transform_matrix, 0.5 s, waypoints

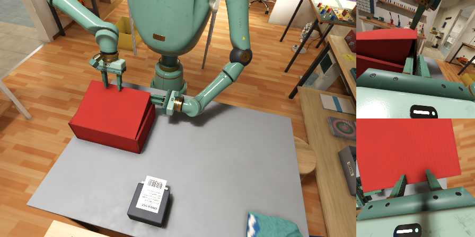R 411 -100 191, 22 2 -98, 12 -99 1, 50. L 364 47 131, 14 -99 0, -99 -14 5, 13. Base. Camera 917 349 784, -60 -17 -79, -35 94 6
right matrix: 0.968 0.124 0.218 0.411 0.122 -0.992 0.021 -0.100 0.219 0.006 -0.976 0.191; gripper: 0.050
left matrix: 0.050 -0.988 0.144 0.364 0.006 -0.144 -0.990 0.047 0.999 0.051 -0.001 0.131; gripper: 0.013
base: 0.000 0.000 0.000

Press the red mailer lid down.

right matrix: 0.968 0.126 0.217 0.411 0.125 -0.992 0.018 -0.100 0.218 0.010 -0.976 0.191
left matrix: 0.050 -0.988 0.144 0.358 0.006 -0.143 -0.990 0.077 0.999 0.051 -0.001 0.132; gripper: 0.016
